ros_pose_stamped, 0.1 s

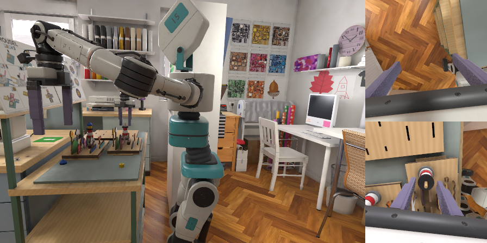R 466 -361 149, 0 0 -100, -99 11 0, 51. L 456 420 288, 0 0 -100, 0 -100 0, 128. Base. Camera 79 1011 416, -1 -99 -17, -100 0 4
right_pose: {position: {x: 0.4660, y: -0.3607, z: 0.1492}, orientation: {x: 0.665, y: -0.747, z: 0.001, w: 0.001}}
right_gripper: {position: 0.0512}
left_pose: {position: {x: 0.4555, y: 0.4196, z: 0.2884}, orientation: {x: 1.000, y: 0.000, z: 0.000, w: 0.000}}
left_gripper: {position: 0.1280}
base: {forward: 0.0000, left: 0.0000, turn_left: 0.000}

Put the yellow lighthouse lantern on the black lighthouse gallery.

right_pose: {position: {x: 0.4633, y: -0.3489, z: 0.1792}, orientation: {x: 0.665, y: -0.746, z: 0.001, w: 0.002}}
right_gripper: {position: 0.0372}
left_pose: {position: {x: 0.4555, y: 0.4197, z: 0.2883}, orientation: {x: 1.000, y: 0.000, z: 0.000, w: 0.000}}
